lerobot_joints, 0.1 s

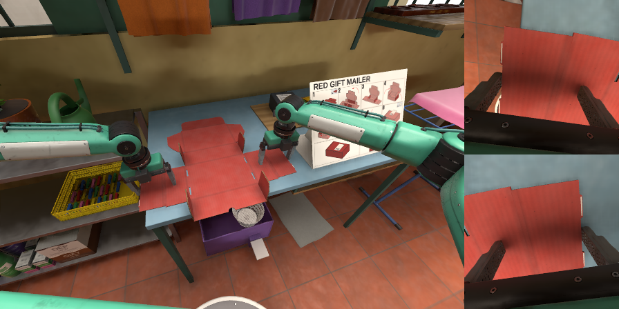R joints 84 30 -90 88 88 -85 37, 637 -120 16, -3 6 -100, 35 -93 -6, 108. L joints 108 61 -122 122 90 -68 80, 481 284 14, 3 -7 -100, 36 -93 8, 106. Torso joints 520. Base. Head 4 44. Camera 136 6 514, 71 5 -70, 7 -100 0
{"right_j1.pos": 84.3, "right_j2.pos": 30.2, "right_j3.pos": -89.5, "right_j4.pos": 87.7, "right_j5.pos": 88.0, "right_j6.pos": -85.3, "right_j7.pos": 36.9, "right_grip.pos": 98, "left_j1.pos": 108.3, "left_j2.pos": 60.8, "left_j3.pos": -121.5, "left_j4.pos": 122.1, "left_j5.pos": 89.9, "left_j6.pos": -67.6, "left_j7.pos": 80.1, "left_grip.pos": 96, "t1.pos": 519.7, "forward.pos": 0.0, "left.pos": 0.0, "turn_left.pos": 0.0, "pan.pos": 4.1, "tilt.pos": 44.0}

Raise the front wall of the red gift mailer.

{"right_j1.pos": 83.9, "right_j2.pos": 30.3, "right_j3.pos": -89.0, "right_j4.pos": 87.8, "right_j5.pos": 89.0, "right_j6.pos": -84.8, "right_j7.pos": 36.3, "right_grip.pos": 96, "left_j1.pos": 108.5, "left_j2.pos": 60.8, "left_j3.pos": -121.2, "left_j4.pos": 122.3, "left_j5.pos": 90.2, "left_j6.pos": -67.5, "left_j7.pos": 80.2, "left_grip.pos": 95, "t1.pos": 519.5, "forward.pos": 0.0, "left.pos": 0.0, "turn_left.pos": 0.0, "pan.pos": 4.2, "tilt.pos": 44.0}
